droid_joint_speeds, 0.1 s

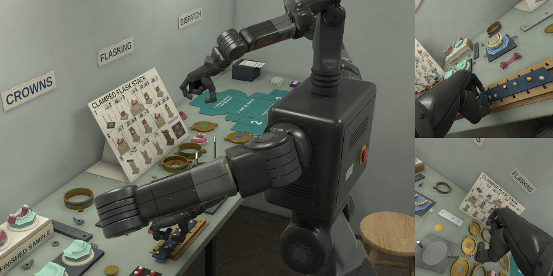R joints 127 53 -118 121 -105 66 -110, 453 -209 302, 0 0 -100, 100 0 0, 28, tips 16 17 107, 16 77 108, 6 43 74, -10 40 66, -21 39 60. L joints 70 39 -113 132 18 -95 119, 336 144 41, 6 1 -100, -96 -26 -6, 5, tips 17 -33 106, 18 -61 108, 6 -43 74, -10 -40 66, -22 -39 60. Torso joints 382. Base. Camera -383 1159 944, 46 -78 -43, -86 -51 0

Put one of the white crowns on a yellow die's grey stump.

[0.00, 0.00, 0.00, 0.00, 0.00, 0.00, 0.00, 0.71, 0.000, 0.000, 0.000, 0.000, 0.000, 0.000, 0.000, 0.000, 0.000, 0.000, 0.000, 0.000, 0.000, 0.000, 0.000, -0.07, -0.04, -0.02, -0.12, -0.07, 0.07, 0.01, 0.95, 0.000, 0.000, 0.000, 0.000, 0.000, 0.000, 0.000, 0.000, 0.000, 0.000, 0.000, 0.000, 0.000, 0.000, 0.000, 0.000, 0.000, 0.000, 0.00]
